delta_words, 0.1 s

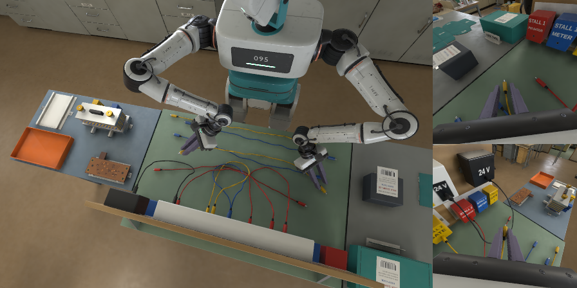R -228 898 322, -67 71 -22, -30 0 95, 13. L 336 1054 202, 39 71 -58, -83 1 -55, 28. Base. Camera 1096, -10 93 36, 99 11 0

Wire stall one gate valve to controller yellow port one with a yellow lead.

R right 0 close 13 L right 7 down 16 near 9 tipaway 0 B500500500
